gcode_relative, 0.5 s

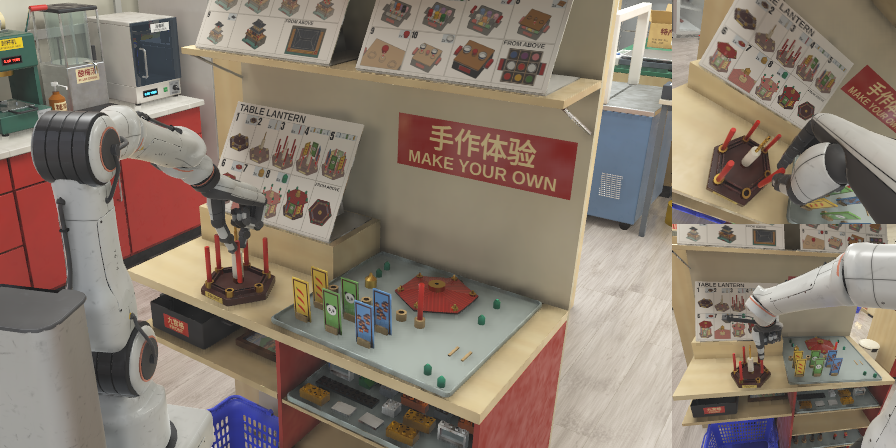R 569 -22 155, 4 -2 -100, 86 -50 4, 0, tips 21 53 176, 23 81 178, 9 63 89, -14 60 80, -31 59 73. Base. Camera -814 -572 831, 90 21 -39, 22 -97 0

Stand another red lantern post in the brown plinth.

G91 G1 X-11.0 Y20.4 Z-11.1 A-0.3 B0.1 C-0.1 S0.0
